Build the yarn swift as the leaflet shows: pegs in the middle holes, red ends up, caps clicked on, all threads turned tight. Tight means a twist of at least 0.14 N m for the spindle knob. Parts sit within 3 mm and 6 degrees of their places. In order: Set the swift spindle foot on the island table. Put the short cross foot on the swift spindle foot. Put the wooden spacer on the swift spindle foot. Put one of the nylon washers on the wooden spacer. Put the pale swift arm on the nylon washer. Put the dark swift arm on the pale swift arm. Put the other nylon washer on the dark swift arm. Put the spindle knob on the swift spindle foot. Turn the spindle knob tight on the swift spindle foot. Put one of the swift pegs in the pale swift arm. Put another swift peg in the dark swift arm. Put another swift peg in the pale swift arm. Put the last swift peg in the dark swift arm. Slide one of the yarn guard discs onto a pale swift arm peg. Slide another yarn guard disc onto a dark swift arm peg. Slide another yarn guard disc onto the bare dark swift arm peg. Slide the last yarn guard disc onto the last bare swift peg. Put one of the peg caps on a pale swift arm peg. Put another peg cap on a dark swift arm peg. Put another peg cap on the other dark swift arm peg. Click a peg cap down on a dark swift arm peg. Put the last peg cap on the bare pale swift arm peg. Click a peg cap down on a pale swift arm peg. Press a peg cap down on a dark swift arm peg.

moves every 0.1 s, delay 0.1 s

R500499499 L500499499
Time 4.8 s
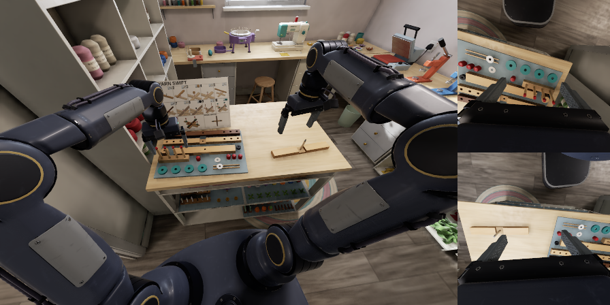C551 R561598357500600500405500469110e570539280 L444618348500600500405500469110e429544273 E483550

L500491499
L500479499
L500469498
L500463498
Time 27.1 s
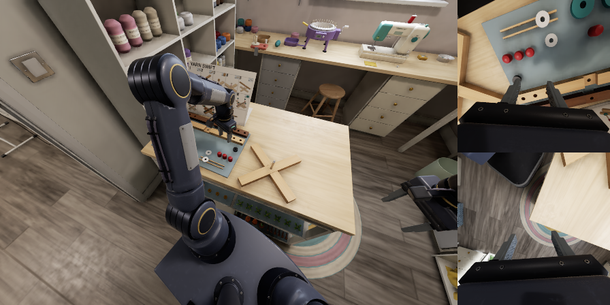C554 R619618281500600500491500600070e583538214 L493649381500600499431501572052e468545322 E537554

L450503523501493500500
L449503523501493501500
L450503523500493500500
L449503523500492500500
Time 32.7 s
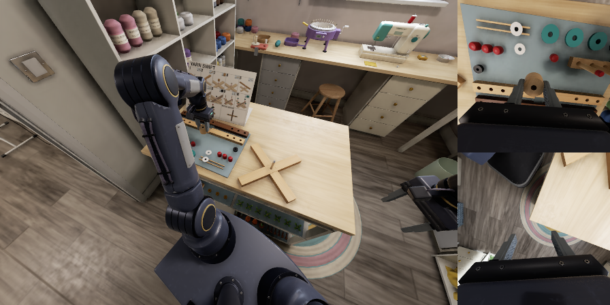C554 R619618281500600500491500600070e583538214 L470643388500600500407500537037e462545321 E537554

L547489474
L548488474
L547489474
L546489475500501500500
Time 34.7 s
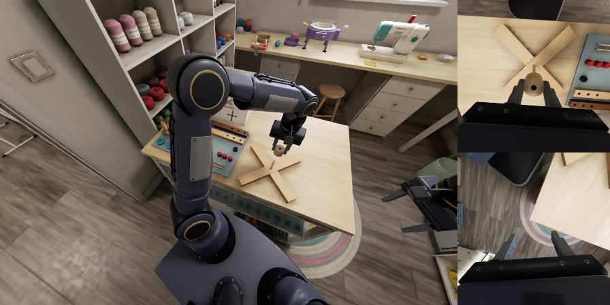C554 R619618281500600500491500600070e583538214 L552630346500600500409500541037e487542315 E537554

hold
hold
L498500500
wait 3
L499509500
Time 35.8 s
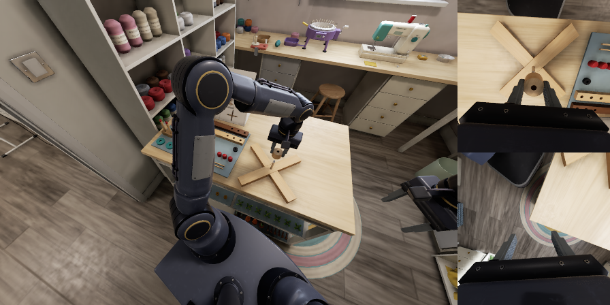C554 R619618281500600500491500600070e583538214 L552637347500600500409500541037e489543317 E537554

L499516500
L499511500
L499510499
L500511499
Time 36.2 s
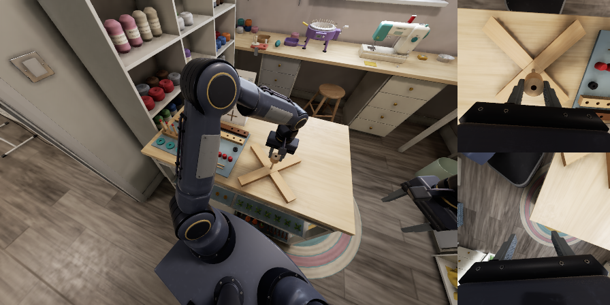C554 R619618281500600500491500600070e583538214 L552645347500600500409500541037e492544319 E537554

L500515499
L499521500
L499526500
L499525499
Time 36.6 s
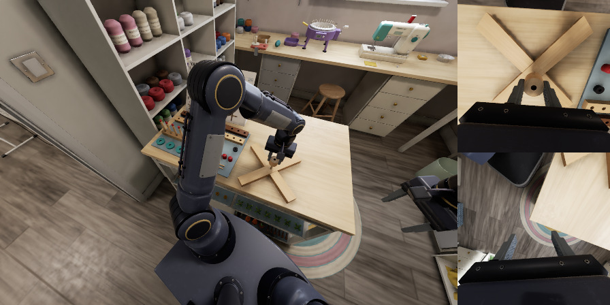C554 R619618281500600500491500600070e583538214 L552652347500600500409500541037e495546321 E537554

L499522499
L499515500
L499510500500500500516
L498505499
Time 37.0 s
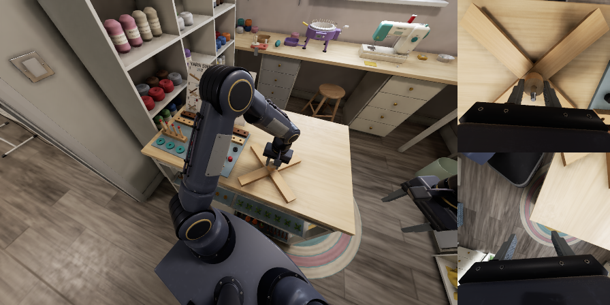C554 R619618281500600500491500600070e583538214 L552662347500600500409500541037e500550324 E537554

hold
hold
hold
L500499500
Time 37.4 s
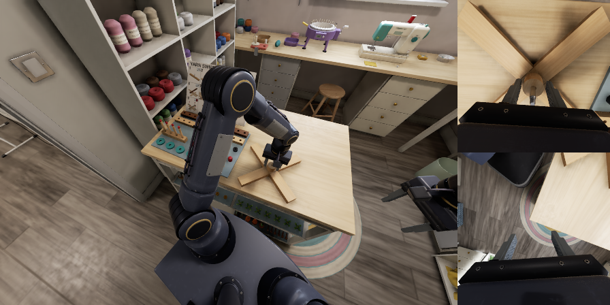C554 R619618281500600500491500600070e583538214 L552663347500600500409500540053e500550324 E537554

hold
hold
hold
L499486499
L498472500501500499492
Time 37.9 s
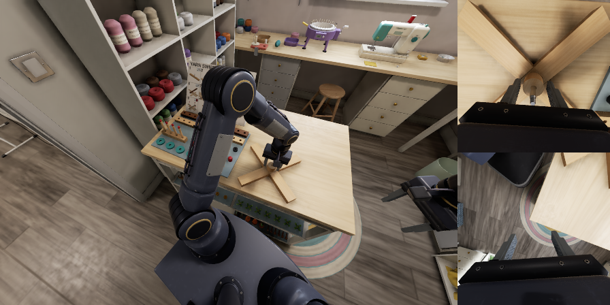C554 R619618281500600500491500600070e583538214 L552663347500600499409500540053e500550324 E537554

L493461501
L485458504
L471473509
L457492514
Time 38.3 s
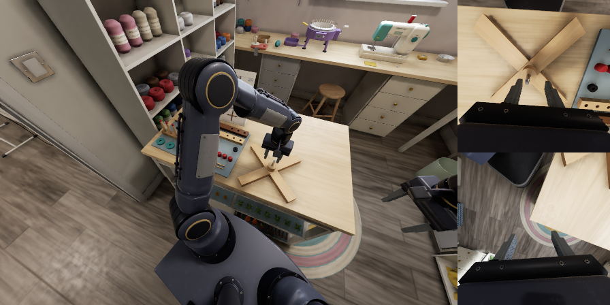C554 R619618281500600500491500600070e583538214 L547647348501600501409501541045e491544319 E537554

L451503516
L451508516
L450510515
L451509515
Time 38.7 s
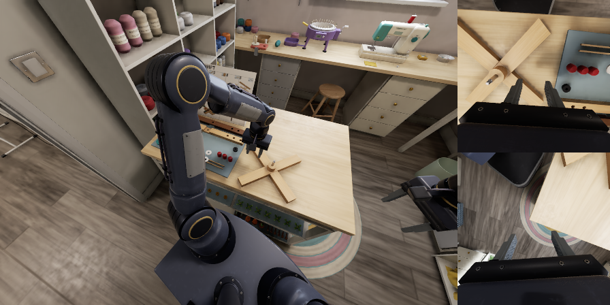C554 R619618281500600500491500600070e583538214 L529648354501600500409501540045e478542317 E537554

L452509516500499500500
L452509516
L450510515
L451510515
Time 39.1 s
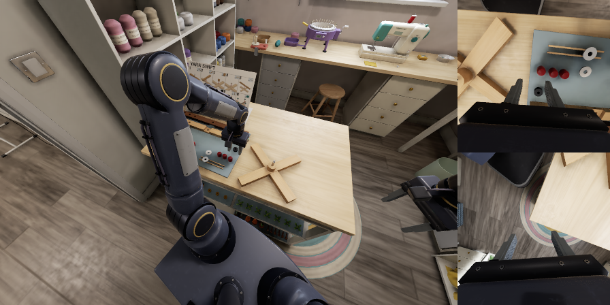C554 R619618281500600500491500600070e583538214 L505653362501600500408501540045e469542316 E537554

L452511515
L452513515501499501500
L458513513
L463512512
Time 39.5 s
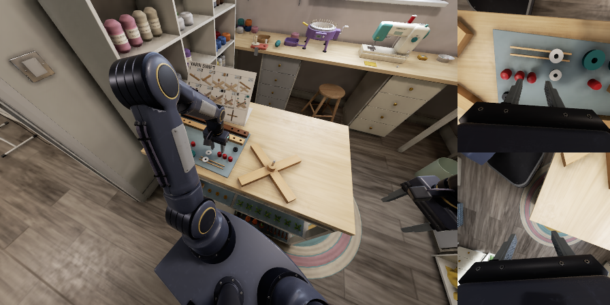C554 R619618281500600500491500600070e583538214 L484658368501600500408500539045e463543317 E537554

L473509509
L482506505
L491503502
L497500500
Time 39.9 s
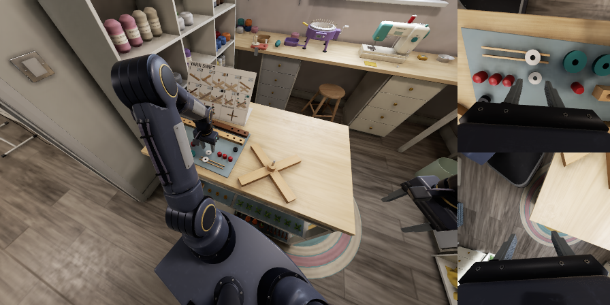C554 R619618281500600500491500600070e583538214 L473662372500600501408500539045e461545320 E537554

hold
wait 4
L501499499
hold
hold
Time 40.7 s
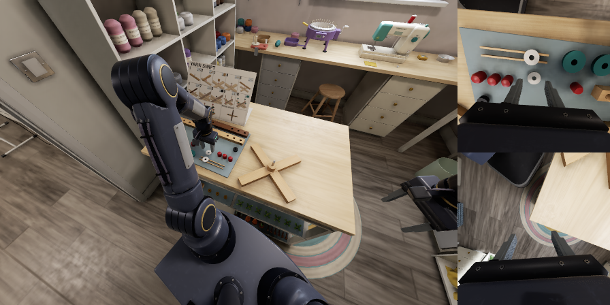C554 R619618281500600500491500600070e583538214 L473662372500600501408500539045e461545321 E537554

hold
L499508499499499500500
L499517500
L500518500
L500514499
